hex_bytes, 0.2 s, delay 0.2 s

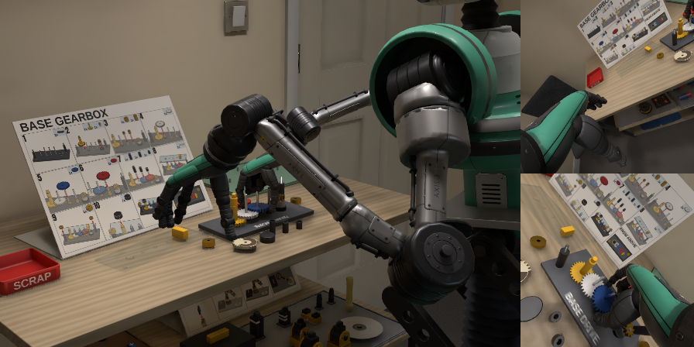R -8 537 1591, 0 100 0, -93 0 38, 37, tips 15 11 125, 15 81 126, 6 45 63, -10 43 56, -22 41 51. L -94 406 1099, 0 100 0, 80 0 -59, 96, tips 15 12 123, 21 -106 124, 4 -106 125, -13 -107 122, -28 -104 102. Base. Camera 580, 0 28 96, 100 0 0

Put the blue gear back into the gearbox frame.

8088007B080080080093F80080080080080080080080984F8017EB820805805822800800800800800800000800800800800800800800800800800800800800800800800800800
